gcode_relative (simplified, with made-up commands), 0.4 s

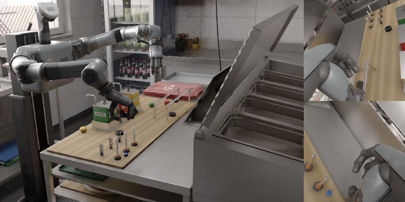R 746 -373 165, -1 -1 -100, 89 46 -2, 15, tips 18 25 107, 26 68 109, 6 44 75, -13 40 67. L 624 175 239, -2 0 -100, -57 82 1, 36, tips 17 -21 124, 26 -73 124, 6 -73 124, -13 -40 67. Base. Camera 1389 -1451 649, -41 86 -31, 90 43 -2

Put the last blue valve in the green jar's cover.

T1 G91 G1 X2.9 Y-4.0 Z-84.0 A1.1 B-0.7 C-14.9 S14.7
T2 G91 G1 X0.0 Y0.0 Z0.0 A0.0 B0.0 C0.0 S35.9
